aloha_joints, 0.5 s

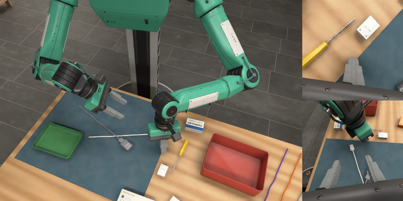R joints 42 13 -38 106 -109 88 -32, 535 57 172, -4 72 -69, 100 7 2, 52. L joints 40 38 -51 109 -142 94 -108, 587 217 17, 31 5 -95, 36 -93 7, 0. Torso joints 690. Camera 983 244 850, -59 -11 -80, -18 98 0
[0.691, 0.666, -0.890, 1.894, -2.471, 1.638, -1.881, 0.00, 0.733, 0.231, -0.664, 1.843, -1.908, 1.539, -0.566, 0.47, 0.690]

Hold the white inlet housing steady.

[0.709, 0.672, -0.876, 1.902, -2.451, 1.643, -1.954, 0.10, 0.733, 0.231, -0.664, 1.842, -1.909, 1.539, -0.566, 0.47, 0.690]
